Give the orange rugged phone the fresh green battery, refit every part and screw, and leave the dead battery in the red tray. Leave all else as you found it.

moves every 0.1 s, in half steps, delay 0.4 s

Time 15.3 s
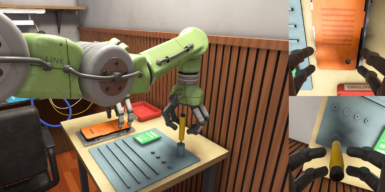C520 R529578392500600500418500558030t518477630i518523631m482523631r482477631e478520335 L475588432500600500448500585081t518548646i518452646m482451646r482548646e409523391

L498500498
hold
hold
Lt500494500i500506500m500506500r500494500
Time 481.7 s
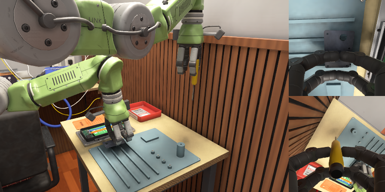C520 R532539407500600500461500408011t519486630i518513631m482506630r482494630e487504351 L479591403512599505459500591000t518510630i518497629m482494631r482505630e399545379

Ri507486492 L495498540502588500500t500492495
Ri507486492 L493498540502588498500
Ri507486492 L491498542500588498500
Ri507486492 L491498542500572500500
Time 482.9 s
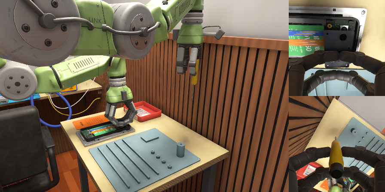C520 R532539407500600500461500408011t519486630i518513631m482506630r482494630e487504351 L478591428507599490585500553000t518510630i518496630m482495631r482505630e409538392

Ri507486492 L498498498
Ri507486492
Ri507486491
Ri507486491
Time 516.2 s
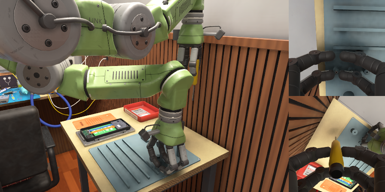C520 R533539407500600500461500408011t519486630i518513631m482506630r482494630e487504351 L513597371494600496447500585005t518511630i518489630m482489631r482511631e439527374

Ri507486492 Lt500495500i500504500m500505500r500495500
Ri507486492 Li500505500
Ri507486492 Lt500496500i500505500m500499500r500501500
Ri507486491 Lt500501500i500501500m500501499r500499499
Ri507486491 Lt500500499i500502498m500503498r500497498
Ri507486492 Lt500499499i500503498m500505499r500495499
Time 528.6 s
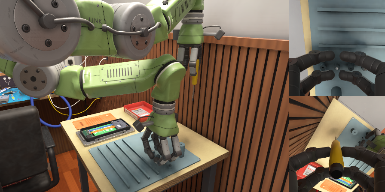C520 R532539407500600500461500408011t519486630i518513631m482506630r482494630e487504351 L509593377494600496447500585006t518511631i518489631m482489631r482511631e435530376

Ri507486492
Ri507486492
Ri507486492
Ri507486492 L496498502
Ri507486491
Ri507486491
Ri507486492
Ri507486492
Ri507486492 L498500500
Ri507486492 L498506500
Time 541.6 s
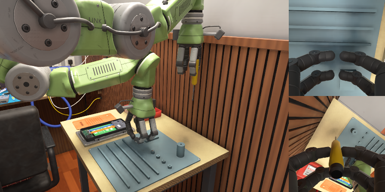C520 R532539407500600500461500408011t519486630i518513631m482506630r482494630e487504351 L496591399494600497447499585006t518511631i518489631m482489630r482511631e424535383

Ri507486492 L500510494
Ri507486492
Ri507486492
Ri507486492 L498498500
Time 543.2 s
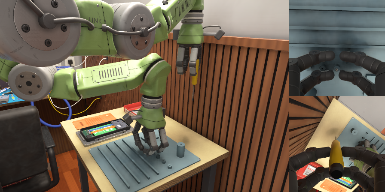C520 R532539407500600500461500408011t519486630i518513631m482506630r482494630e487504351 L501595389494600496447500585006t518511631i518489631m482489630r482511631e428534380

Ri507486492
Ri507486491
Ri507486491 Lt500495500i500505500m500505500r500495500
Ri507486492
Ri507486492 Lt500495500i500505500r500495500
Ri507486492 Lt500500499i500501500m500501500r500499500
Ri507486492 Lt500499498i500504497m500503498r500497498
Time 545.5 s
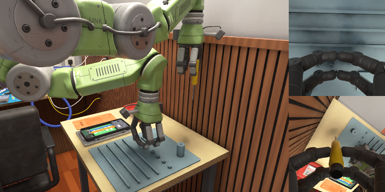C520 R533539407500600500461500408011t519486630i518513631m482506630r482494630e487504351 L498591393495600496447500585000t518507630i518494630m482492630r482508631e425535382

Ri507486492 L444500561
Ri507486492 L457502547
Ri507486491 L465502537
Ri507486491 L473506527
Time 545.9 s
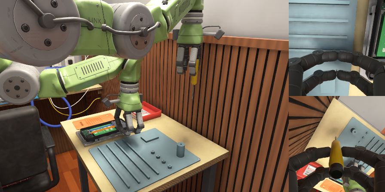C520 R532539407500600500461500408011t519486630i518513631m482506630r482494630e487504351 L483590410495600496447501585000t518507630i518494630m482492630r482508631e414539386

Ri507486492 L486510514
Ri507486492 L494512504
Ri507486492 L498506500
Ri507486492
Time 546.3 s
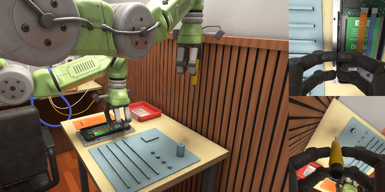C520 R532539407500600500461500408011t519486630i518513631m482506630r482494630e487504351 L473590421495600496447501585000t518507630i518494630m482492630r482508631e409540388

Ri507486492
Ri507486491
Ri507486491
Ri507486492
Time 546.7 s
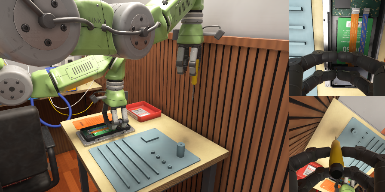C520 R532539407500600500461500408011t519486630i518513631m482506630r482494630e487504351 L471592424494600496447500585000t518507630i518494630m482492630r482508631e408540388

Ri507486492
Ri507486492
Ri507486492
Ri507486491
Ri507486491 L498500498
Ri507486492 L498504498
Ri507486492 L498504498
Ri507486492
Ri507486492
Ri507486491
Ri507486491 L498500500
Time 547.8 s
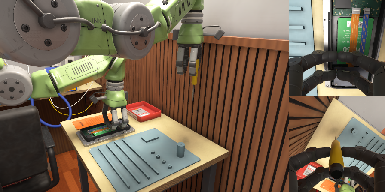C520 R532539407500600500461500408011t519486630i518513631m482506630r482494630e487504351 L471593423494600496447500585000t518507630i518494630m482492630r482508631e408541388

Ri507486492
Ri507486492 L500500500
Ri507486492
Ri507486492 L500500498
Ri507486491 L498502498
Ri507486491
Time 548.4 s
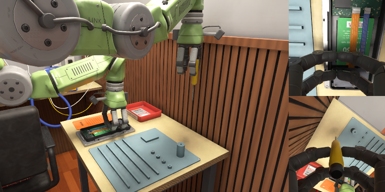C520 R532539407500600500461500408011t519486630i518513631m482506630r482494630e487504351 L471593424494600496447500585000t518507630i518494630m482492630r482508631e408541388

Ri507486492
Ri507486492
Ri507486492
Ri507486492
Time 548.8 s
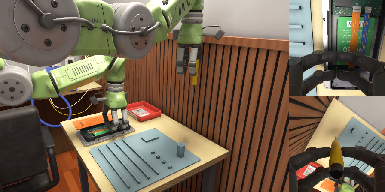C520 R532539407500600500461500408011t519486630i518513631m482506630r482494630e487504351 L471594424494600496447500585000t518507630i518494630m482492630r482508631e408541388

Ri507486491
Ri507486491
Ri507486492
Ri507486492
Ri507486492
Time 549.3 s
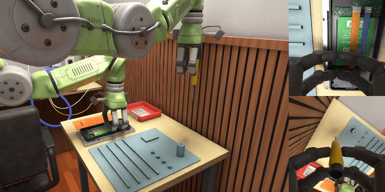C520 R532539407500600500461500408011t519486630i518513631m482506630r482494630e487504351 L471594424494600496447500585000t518507630i518494630m482492630r482508631e408541388

Ri507486492 L500500498
Ri507486491
Ri507486491 L498500498
Ri507486492
Ri507486492
Ri507486492
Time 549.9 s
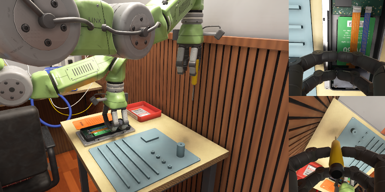C520 R532539407500600500461500408011t519486630i518513631m482506630r482494630e487504351 L471594424494600496447500585000t518507630i518494630m482492630r482508631e408541388

Ri507486492
Ri507486491
Ri507486491
Ri507486492
Ri507486492
Ri507486492 L498500500
Ri507486492
Ri507486492
Ri507486491
Ri507486491
Ri507486492
Ri507486492
Ri507486492
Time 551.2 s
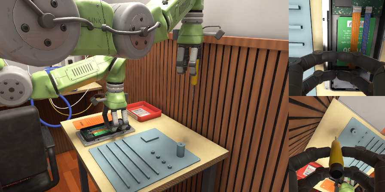C520 R532539407500600500461500408011t519486630i518513631m482506630r482494630e487504351 L471594424494600496447500585000t518507630i518494630m482492630r482508630e408541388

Ri507486492
Ri507486491
Ri507486491 Lt500501501i500499500m500501500r500499500
Ri507486492 Lt500510504i500489505m500490504r500510504
Ri507486492 Lt500523508i500475508m500476508r500524508
Ri507486492 L500500498t500528507i500470507m500471508r500529507
Ri507486492 Li500475505m500470507r500526505
Ri507486491 Lr500522503
Ri507486491 Li500495501m500494501r500521504
Ri507486492 Li500499500m500501500r500520504
R490502502500494500500i507486492 L494500500r500519504
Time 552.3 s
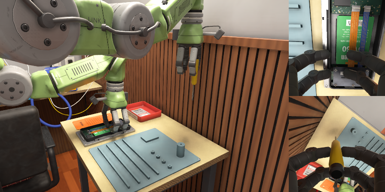C520 R532539407500600500461500408011t519486630i518513631m482506630r482494630e487504351 L471593424495600497447500585036t518528637i518475637m482478635r482523635e408541388

R472508505500478500500i507486492 L492484500r500517504
R452516509500460500500i507486492e470504493 L490466506498504500500r500513503e502498504
R430524510500440500500i507486491 L486444518502516494500r500499501
R416530512500428500500i507486491 L473444537504532488500r500490500
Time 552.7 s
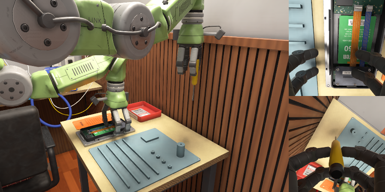C520 R532539407500600500461500408011t519486630i518513631m482506630r482494630e487504351 L472593423495600497447499585060t518537638i518461639m482460639r482535636e408541388

R412534514500422500500i507486492 L454468559507550480500r500488499
R412534516500420500500i507486492 L442488577507564474500r500491499
R414536516500420500500i507486492 L440494584507570472500r500495499
R416536518500420502500i507486492 L442494587503570472500
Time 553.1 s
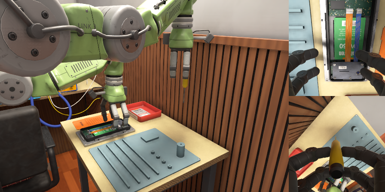C520 R521544409500600500495500400011t519486630i518513631m482506630r482494630e478507349 L470585426497600499454500589060t518538638i518461639m482461639r482549640e406540389

R418536518500420502500i507486492 L442496587499570472500
R421536520500420502500i507486492 L442496585497570472500
R421536522502420500500i507486492 L446494581495566472500
R423534520502422500500i507486491 L452494571493558478500
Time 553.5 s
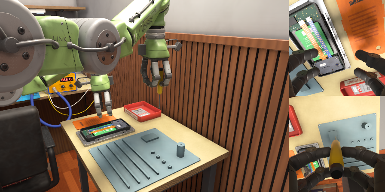C520 R505550412501600500545499411011t519486630i518513631m482506630r482494630e471511347 L460582441514599500493501600060t518538638i518462639m482461639r482539639e398542389

R429530520500428500500i507486491 L465494553492544484500
R444530517500442502500i507486492 L477494531496528490500
R464530509502464502500i507486492
R482532500502482502500i507486492
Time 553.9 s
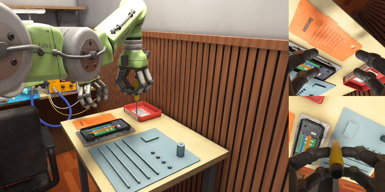C520 R488559417500600500588500452011t519486630i518513631m482506630r482494630e462514347 L449581459531594485542501591060t518538638i518462639m482461639r482538639e395539400

R494532496502492500500i507486492
R500526496i507486492 L500498496
R500512498i507486491 Le502484504
Ri507486491
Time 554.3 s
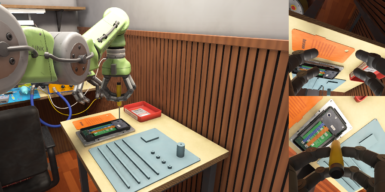C520 R476566421500600499600500492011t519486630i518513631m482506630r482494630e457517347 L443581467534590474561500579060t518538638i518462639m482461639r482538639e395534411

Ri507486492
Ri507486492 L500498498500500500500
Ri507486492
Ri507486492
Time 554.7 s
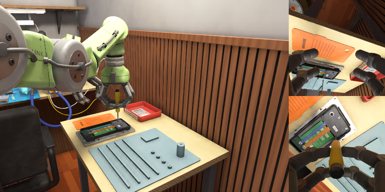C520 R475571421500600500600500496011t519486630i518513631m482506630r482494630e457519347 L443581466534591474561499579060t518538638i518462639m482461639r482538639e395534410

Ri507486491
Ri507486491
Ri507486492
Ri507486492
Ri507486492
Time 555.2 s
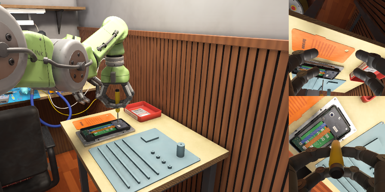C520 R475571421500600500600500496011t519486630i518513631m482506630r482494630e457519347 L443581466534590474561500579060t518538638i518462639m482461639r482538639e395533410

Ri507486492
R500500496i507486491 L500498496
Ri507486491
Ri507486492
Ri507486492
Ri507486492
Ri507486492
R502500496500496500500i507486492
R504504496500494500500i507486491
R504506496i507486491
R502506498500498500500i507486492
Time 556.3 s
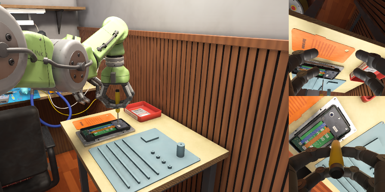C520 R475571421500600500600500496011t519486630i518513631m482506630r482494630e457519347 L443581466534590474561500579060t518538638i518462639m482461639r482538639e395533410

R500504498i507486492
R500504496i507486492
R500504496i507486492
Ri507486491
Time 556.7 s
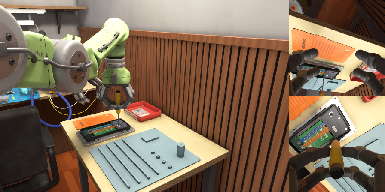C520 R476572421500600500600500499011t519486630i518513631m482506630r482494630e457519347 L443581466534590474561500579060t518538638i518462639m482461639r482538639e395533410

R500500498i507486491
Ri507486492
Ri507486492
Ri507486492
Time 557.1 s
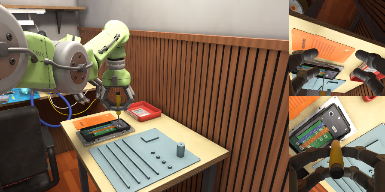C520 R476574421500600500600500499011t519486630i518513631m482506630r482494630e457520347 L443581466534590474561500579060t518538638i518462639m482461639r482538639e395533410

R498500496500502500500i507486492
R494500496500522500500i507486492
R488500496500550500500t499508496i507486492
R484500498500580500500i507486492
R482500500500602500500i507486492
R482500506500610500500i507486492
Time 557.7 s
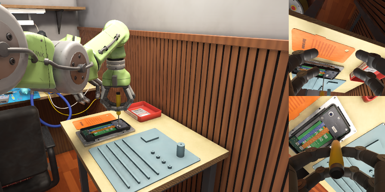C520 R475574421500600500600500497011t519486630i518513631m482506630r482494630e457520347 L443581466534590474561500579060t518538638i518462639m482461639r482538639e395533410

R484500510500614500500i507486492
R488500512500614500500i507486492
R490500514500614500500i507486492
R494500516500614500500i507486492
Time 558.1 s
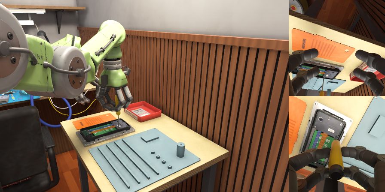C520 R472574422500600500579500439011t518486630i518513631m482506630r482494630e456522346 L443581466534590474561500579060t518538638i518462639m482461639r482538639e395533410

R498500516500614500500i507486492
R504500516502614500500i507486492
R508500516502614500500i507486492
R510500512500614502500i506486492
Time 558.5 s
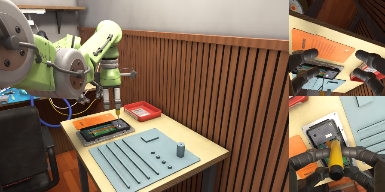C520 R470574425500600500508500400011t518486630i518513631m482506630r482494630e455523349 L443581466534590474561500579060t518538638i518462639m482461639r482538639e395533410

R512500510500614502500i506486492
R516500506502616500500i506486492
R518500504502616500500i506486492
R520500501500614500500i506486492
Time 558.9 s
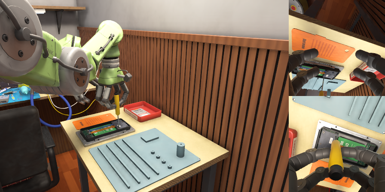C520 R471574429500600500431500427011t518486630i518513631m482506630r482494630e456523353 L443581466534590474561500579060t518538638i518462639m482461639r482538639e395533410

R520500497500614500500i506486492
R518500490500614500500i506486492
R516498486502614500500i506486492
R514498484502614500500i506486492
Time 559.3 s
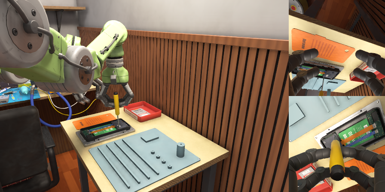C520 R474574431500600500400500503011t518486630i518513631m482506630r482494630e458523356 L443581466534590474561500579060t518538638i518462639m482461639r482538639e395533410

R512500482500616500500i506486492
R509500480500616500500i506486492
R507500478500612500500i506486492
R503500480500594500500i506486492
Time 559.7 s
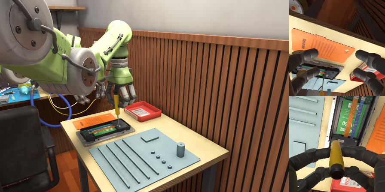C520 R478574429500600500436500576011t518486630i518513631m482506630r482494630e459524356 L443581466534590474561500579060t518538638i518462639m482461639r482538639e395533410

R500498486500572500500i505486492
R498496492500534500500i505486492
R500494498500498500500i505486492
R500492500500488500500i505486492
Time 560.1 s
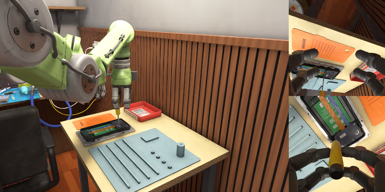C520 R480574426500600500512500599011t518486630i518513631m482506630r482494630e460527353 L443581466534590474561500579060t518538638i518462639m482461639r482538639e395533410

R500490498500490500500i505486492
R500492502500474498500i505486492
R500496506500450500500i505486492 L500498496
R496498510500420500500i505486492
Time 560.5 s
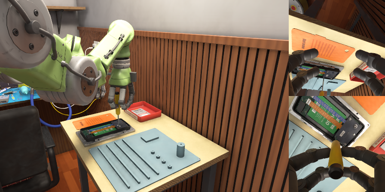C520 R479573425500600500531500595011t518486630i518513631m482506630r482494630e460528352 L443581466534590474561500579060t518538638i518462639m482461639r482538639e395533410

R494498512502398500500i505486492
R490498514502388500500i505486492
R488498512500384500500i505486492
R484498508500384500500i505486492
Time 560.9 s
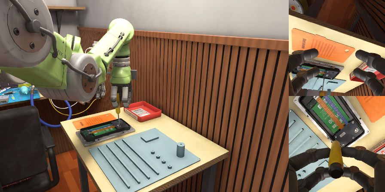C520 R479572426500600499504501600011t518486630i518513631m482506630r482494630e460526353 L443581466534590474561500579060t518538638i518462639m482461639r482538639e395533410

R482496504500386500500i504486492
R480498499500386500500i504486492
R480496497500384500500i504486492
R482498494500384500500i504486492
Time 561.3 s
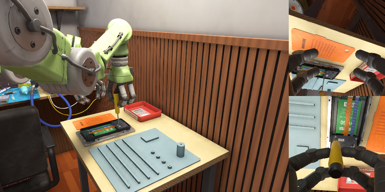C520 R477573430500600500429500571011t518486630i518513631m482506630r482494630e459524355 L443581466534590474561500579060t518538638i518462639m482461639r482538639e395533410

R484498490500386500500i504486492
R484498486500386500500i504486492
R486498482500384500500i504486492
R491498480500384500500i504486492
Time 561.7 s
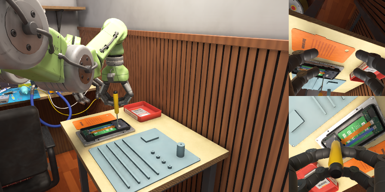C520 R473572430500600500400500494011t518486630i518513631m482506630r482494630e458522356 L443581466534590474561500579060t518538638i518462639m482461639r482538639e395533410

R495498480500384502500i504486492
R499498478500386502500i504486492
R503498478500384500500i504486492
R507498480500384500500i504486492
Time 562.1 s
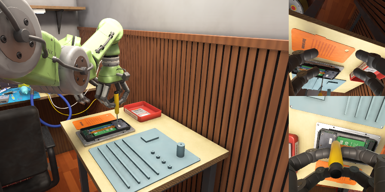C520 R470572428500600500438500421011t518486630i518513631m482506630r482494630e456523353 L443581466534590474561500579060t518538638i518462639m482461639r482538639e395533410

R510496482500384500500i504486492
R512498484500386500500i503486492
R514498486500388500500i503486492
R514498490500404500500i503486492
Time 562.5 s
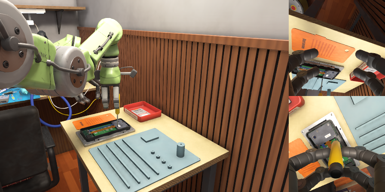C520 R470572424500600500518500402011t518486630i518513631m482506630r482494630e455522349 L443581466534590474561500579060t518538638i518462639m482461639r482538639e395533410

R512498494500426500500i503486492
R506498496500458500500i503486492
R502498496502484500500i503486492
Ri503486492
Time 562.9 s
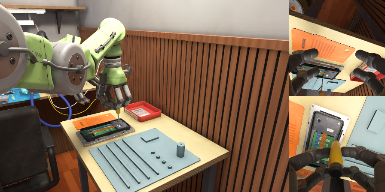C520 R473572421500600499588500453011t518486630i518513631m482506630r482494630e456520347 L443581466534590474561500579060t518538638i518462639m482461639r482538639e395533410

R498498498500500500500i503486492
Ri503486492
Ri503486492
Ri503486492
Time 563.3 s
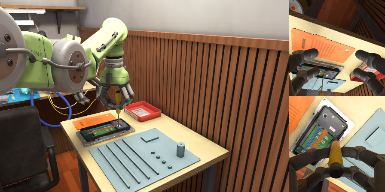C520 R474572421500600500596500471011t518486630i518513631m482506630r482494630e457519346 L443581466534590474561500579060t518538638i518462639m482461639r482538639e395533410

Ri503486492
R500498496i502486492
Ri502486492
Ri502486492
R500498498i502486492
R500498500t501509495i502486492
R500498502i502486492
